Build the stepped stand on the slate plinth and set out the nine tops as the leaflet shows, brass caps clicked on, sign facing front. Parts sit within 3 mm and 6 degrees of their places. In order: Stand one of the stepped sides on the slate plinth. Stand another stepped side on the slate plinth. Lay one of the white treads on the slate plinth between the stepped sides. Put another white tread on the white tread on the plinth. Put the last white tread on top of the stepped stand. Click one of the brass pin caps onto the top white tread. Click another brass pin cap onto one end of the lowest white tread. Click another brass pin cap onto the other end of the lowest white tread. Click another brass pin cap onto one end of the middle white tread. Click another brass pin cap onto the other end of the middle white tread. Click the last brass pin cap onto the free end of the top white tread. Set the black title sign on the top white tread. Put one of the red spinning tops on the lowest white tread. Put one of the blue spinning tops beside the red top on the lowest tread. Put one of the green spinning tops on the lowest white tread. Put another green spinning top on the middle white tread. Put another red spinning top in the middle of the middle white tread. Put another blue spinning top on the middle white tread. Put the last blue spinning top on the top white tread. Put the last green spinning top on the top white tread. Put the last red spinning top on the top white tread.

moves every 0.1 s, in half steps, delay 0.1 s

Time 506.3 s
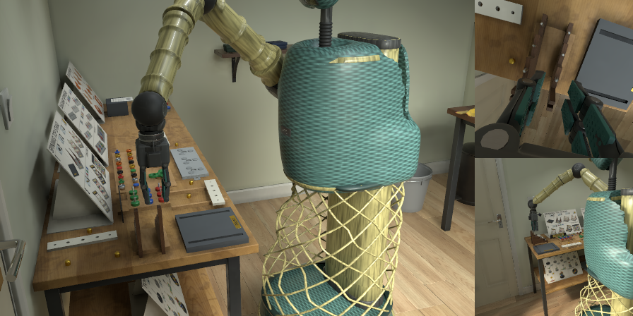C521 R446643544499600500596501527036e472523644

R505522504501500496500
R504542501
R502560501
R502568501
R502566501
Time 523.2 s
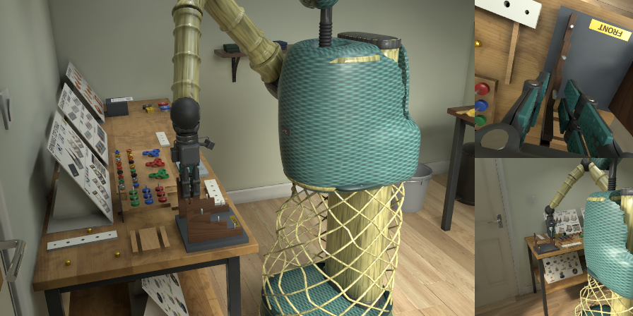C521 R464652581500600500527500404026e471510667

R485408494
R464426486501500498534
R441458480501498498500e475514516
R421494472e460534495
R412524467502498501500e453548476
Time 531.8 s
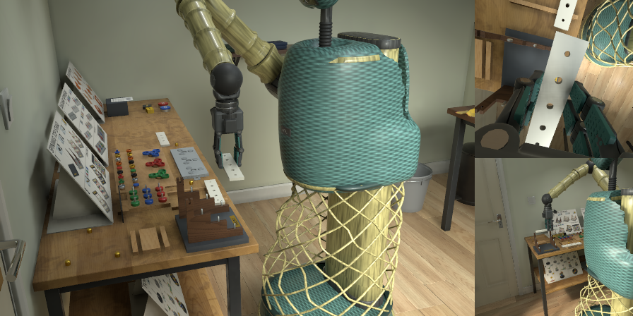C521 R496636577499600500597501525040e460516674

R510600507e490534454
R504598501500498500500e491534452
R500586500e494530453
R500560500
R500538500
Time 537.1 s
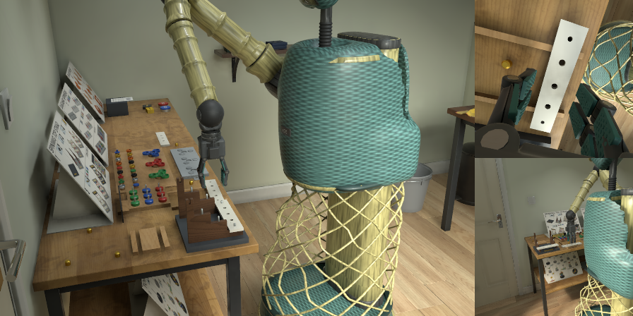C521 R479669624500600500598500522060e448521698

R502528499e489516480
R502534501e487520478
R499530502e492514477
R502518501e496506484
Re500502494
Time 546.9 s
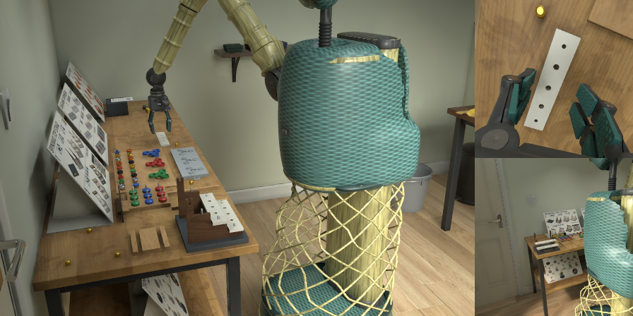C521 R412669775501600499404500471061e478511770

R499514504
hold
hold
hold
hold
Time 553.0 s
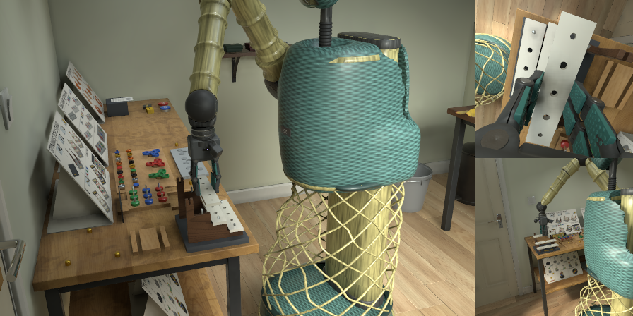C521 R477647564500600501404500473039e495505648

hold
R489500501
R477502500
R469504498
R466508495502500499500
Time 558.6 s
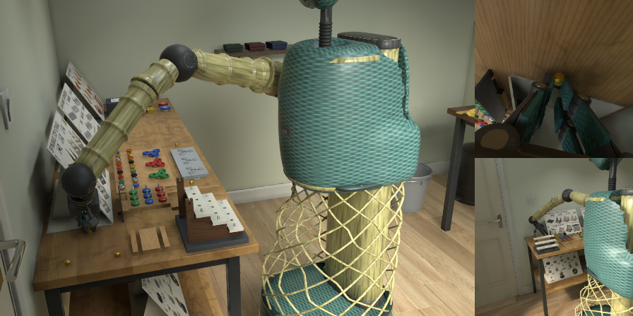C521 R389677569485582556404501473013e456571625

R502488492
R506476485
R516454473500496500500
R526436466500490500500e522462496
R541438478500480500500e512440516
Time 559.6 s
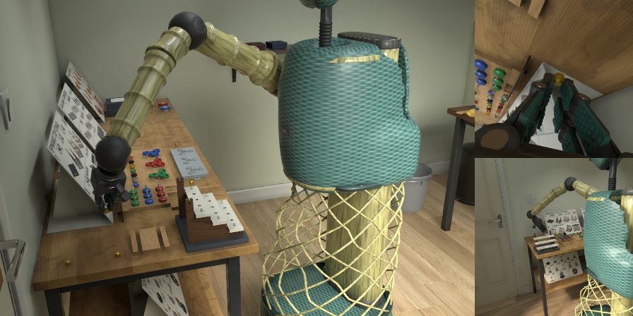C521 R408657565465581546419499441013e465543632

R558472516501466498500
R558472516501466498500e531432531
R560472517501464498500e530436535
R560472517501464498500e532440536
R560472517500464500500e532442536
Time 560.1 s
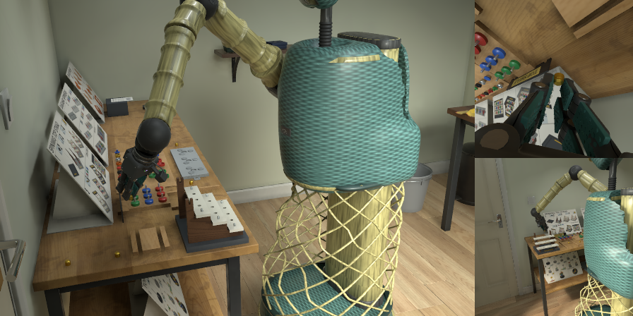C521 R424649570452582532444500417013e475524640

R558472514500464500500e531444538
R560472515501464498500e529448539
R560472517501466498500e528450541
R560472517501466498500e527452543
R560472515501464498500e525456544
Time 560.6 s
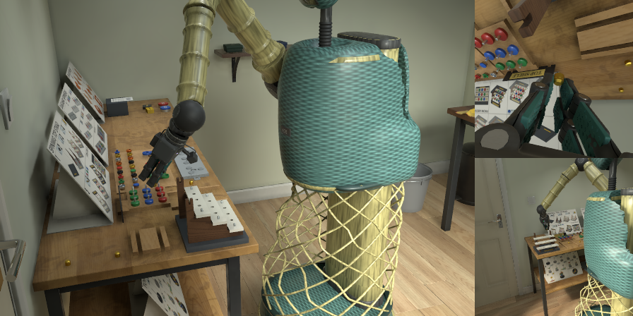C521 R440641574444582514476500403013e484509651

R558472514500464500500e523460546
R560472517500464500500e522462548
R560472517500464500500e521464550
R560474515501464498500e518468549
R554488515501468498500e512476539
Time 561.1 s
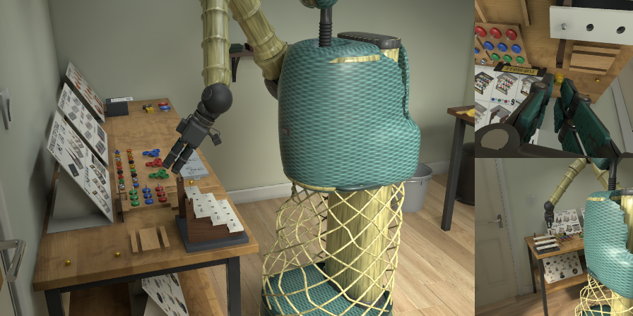C521 R457634579443582494510500401013e490499664

R547506511501472498500e508486523
R533536507500480500500e502502492
R520556503500488500500
R510554503501494498500
R504538501
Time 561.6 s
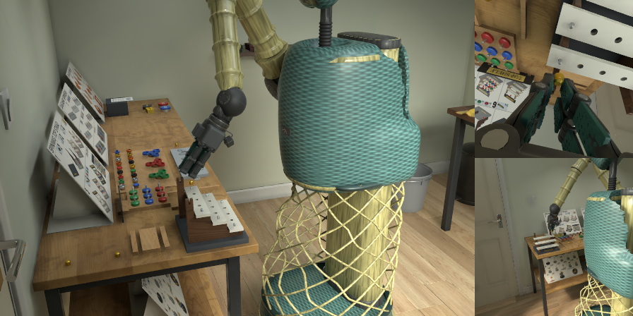C521 R465643581445582485527500404013e491499661

R501518502
hold
hold
hold
R490506497
R485512496
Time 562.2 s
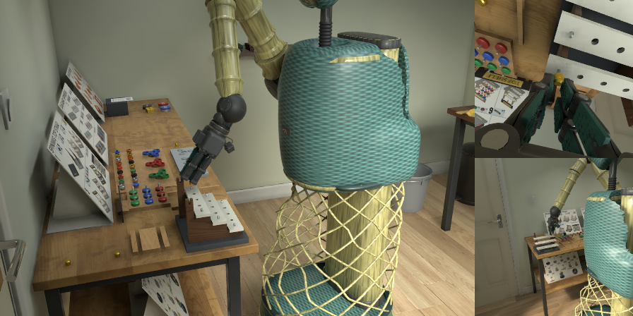C521 R465646581445582484527500404013e491501659

R488516497
R496518499
R500520500
R500522500e491514487
R500516500e491510493
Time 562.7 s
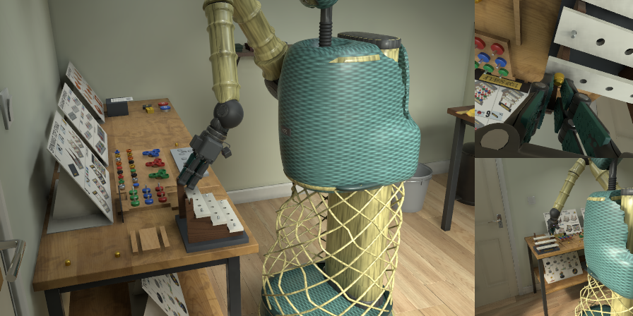C521 R463650580445582485527500404013e489503656

hold
hold
hold
R500508500
R500502500501500498512
hold
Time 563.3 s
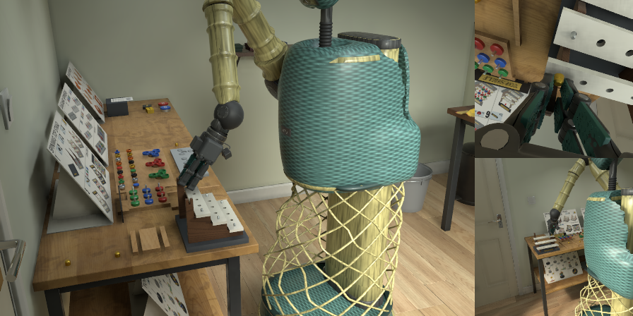C521 R463650580445582485527500404013e489503657

hold
R500502500
R502500501
R508492502
R515480504
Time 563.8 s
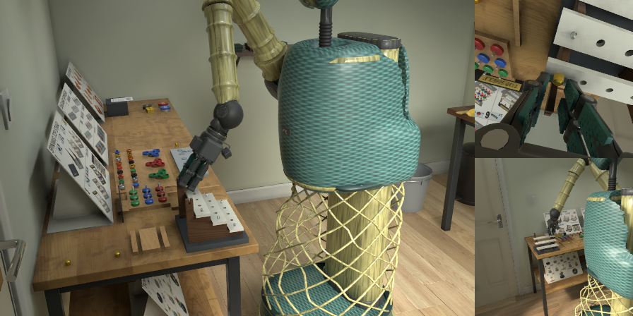C521 R463650580446583485527500404025e489503658

R523470515501496498500
R529470529501490496504
R525488544502482492500e481482559
R518510555506476487500
R511526563507474483500
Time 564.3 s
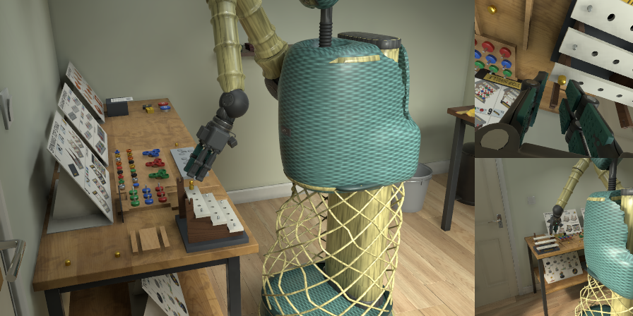C521 R469645588451585481537500407029e487498670

R512530568509470484500
R512528570511470484500
R510528569511470484500
R504528568512470487500e453516566
R498530568512470487500e453518564
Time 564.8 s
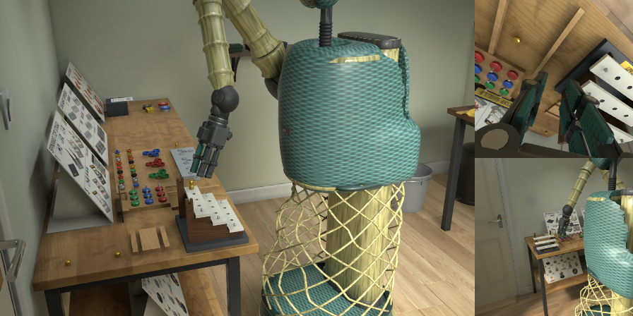C521 R472652607470593477561500421029e474500689

R492530566512470487500e457518559
R486528565514470487500e454522560
R480528565516470488500e451532565
R476530564515470490500e445540570
R470530562515470490500e442548573
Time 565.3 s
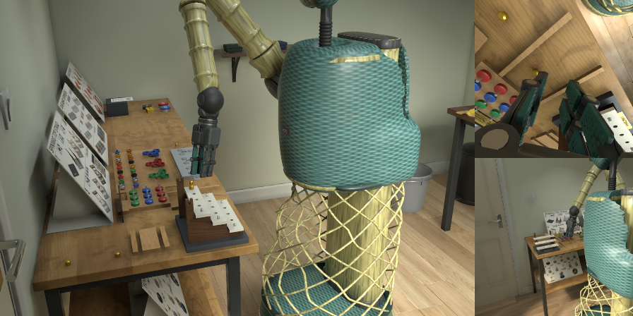C521 R469660625488598483581500442029e461508707

R466528563517470490500e445550572
R464528561519468493500e451550565
R463528558516470494500e460546555
R467524551516474496500e472536540
R476522541513480497500e479526523
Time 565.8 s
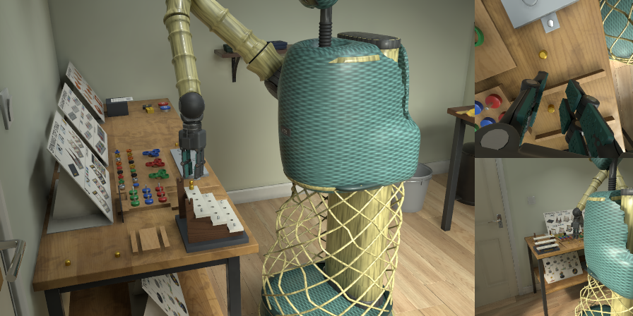C521 R459668642499600495594499467029e448521724

R485522523508488500500
R493522510504494501500
R498514501
R500504500
hold
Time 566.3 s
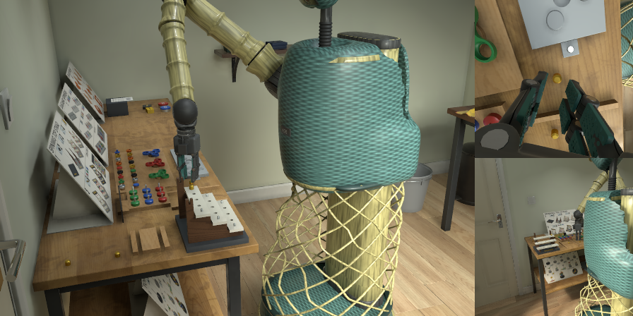C521 R456673646500600500597500475029e446524724

hold
R501512498
R501524498
R501528498
R502524501
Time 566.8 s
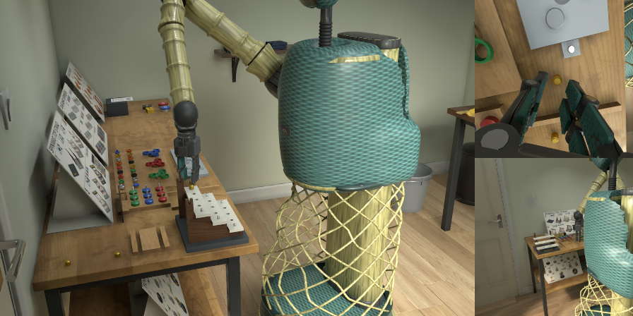C521 R456676646500600500597500475029e444525720

R502514501
hold
hold
R500500500500500500471
hold
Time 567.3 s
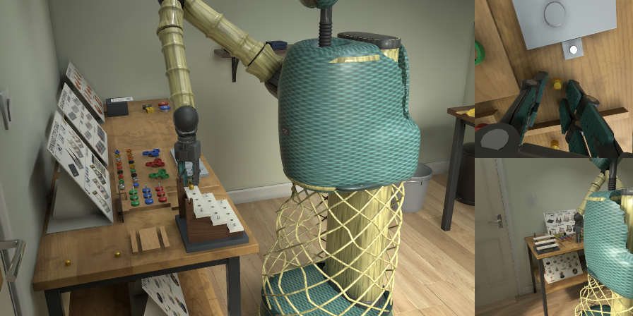C521 R457679646500600500597500475029e444526718

hold
hold
hold
hold
R501492498e499502510
R501480498
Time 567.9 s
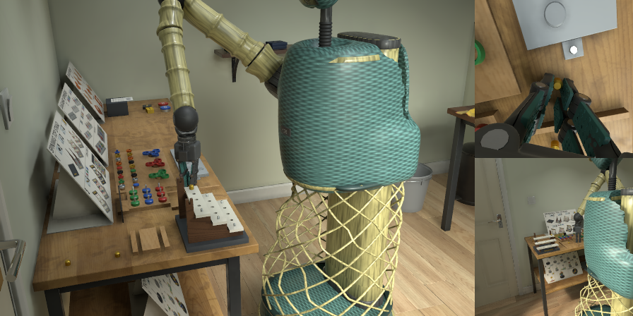C521 R456678646500600500597500475013e444526719

R503458497500496500500
R509436490500492500500
R518436480500486500500e522478527
R528454466500476500500e510490503
R535476456502468499500e499498473
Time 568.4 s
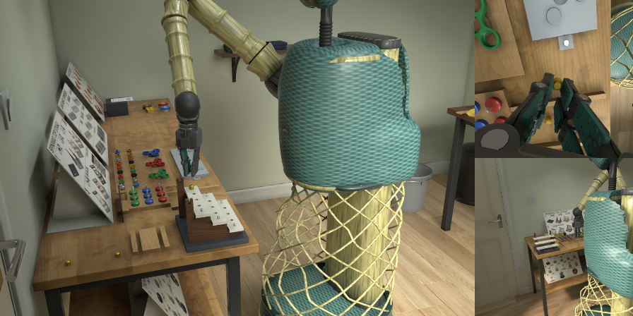C521 R460665642499600500599501487013e449520725

R539490451502466499500e493504457
R541496449500464500500e491506452
R543498450498464499500
R543500450498464499500
R544498448499464498500
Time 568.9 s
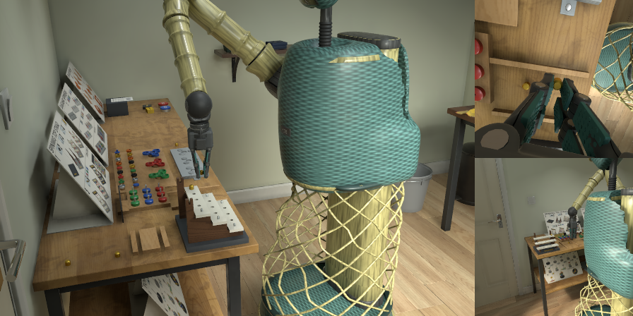C521 R471663628499600500598500521013e447521710

R542498447501464498500e491514450
R539498449500464500500e491516450
R537498448498464499500
R536498446498462499500
R534498445500462500500
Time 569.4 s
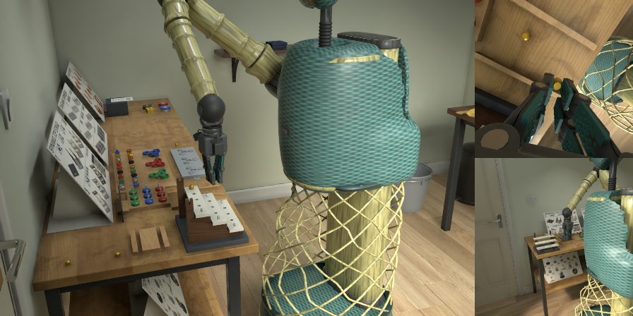C521 R482663614500600500585500553013e446524695

R532498445500464500500e494520448
R532498445498464499500e493522452
R528498443498464499500e495522451
R526498443500464500500e497522451
R525498440500464500500e497524451
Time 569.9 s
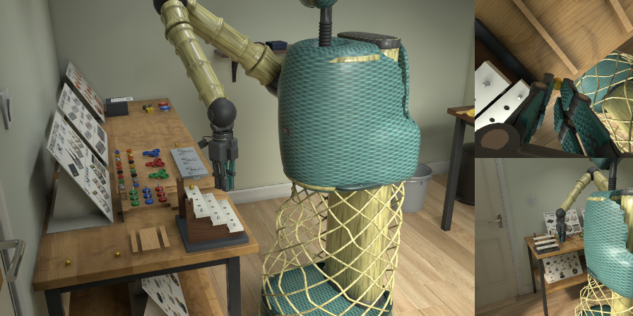C521 R490662598500600501561500579013e445530681

R525498440500464500500e499524452
R523498440500464500500e498526454
R519498439498462499500
R517498438498462499500
R515498438500464500500
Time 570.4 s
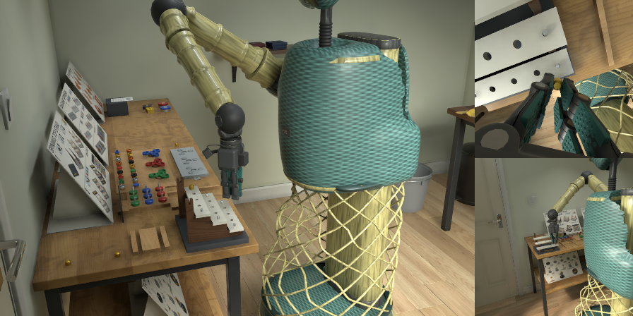C521 R496661582500600501530500596013e445537667

R518498436500464500500e501530452
R516498436498464499500e500532456
R514498435498464499500e502532455
R513496437499464502500e506530456
R515498438499464502500
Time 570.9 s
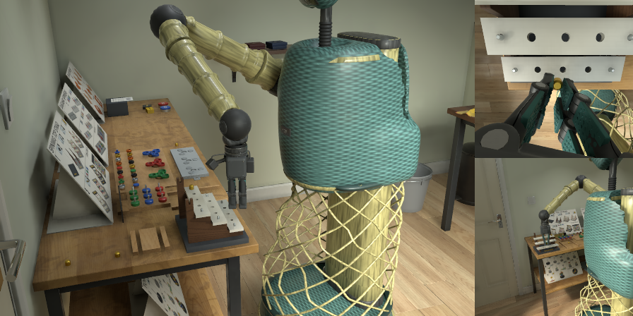C521 R500661564500600501495499600013e446546654

R514500442498468499500
R511500451498472499500
R509506469500480500500
R504516485500490500500
R502516494
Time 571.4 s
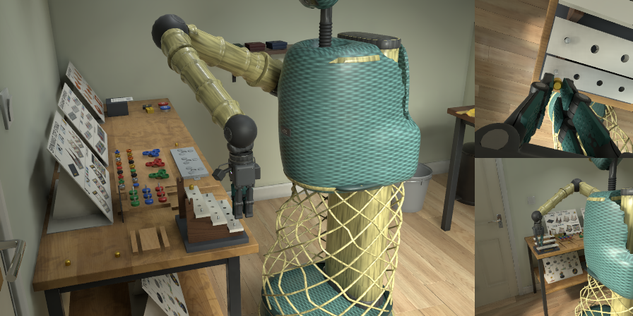C521 R503662553500600501473499596013e448551646

R499508498
hold
hold
R494504498e493508502
R487508496e492514500
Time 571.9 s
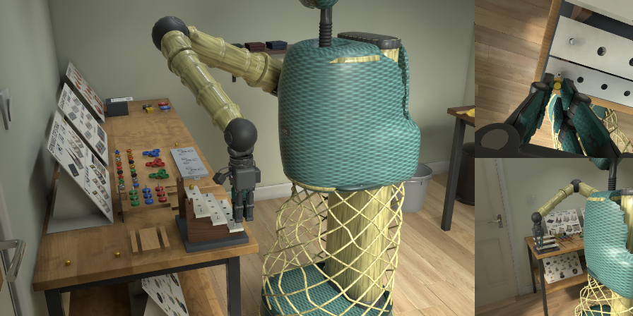C521 R502664552500600500473500596013e448553645

R488514497
R496518499
R502522501
R502520501
R501516502
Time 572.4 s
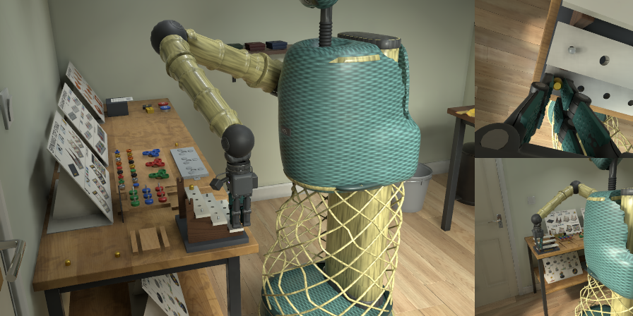C521 R501667552500600500473500596013e447554644

hold
R502514501
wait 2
R502508501
R502504501502500499512
R502502501
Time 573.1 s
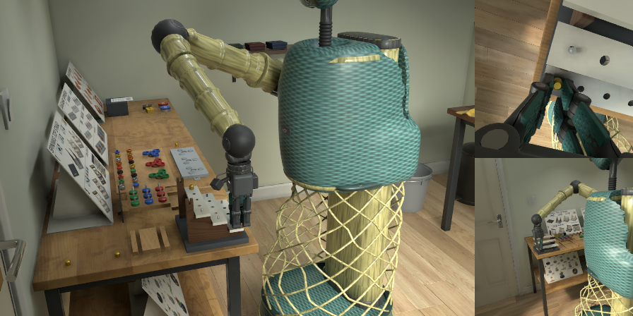C521 R501667552499600500473499596013e448554644

R502502501501500498500
hold
R500502500
R500492500
R499478502e495494511
